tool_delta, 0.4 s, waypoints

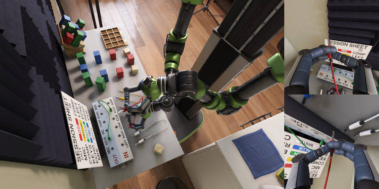R 1 889 247, -56 61 -55, 82 34 -46, 0, tips 0 -9 129, 12 1 127, -12 12 132. L -20 552 217, -77 26 -58, -58 9 81, 0, tips 0 7 126, 12 2 128, -12 -14 132. Base. Camera 1747, 6 89 44, 100 -7 0

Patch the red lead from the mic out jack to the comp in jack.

R485489485503506509500t500508495i500500500m500486492 L470492526497469475500t500493495i500504498m500511495 B500500500
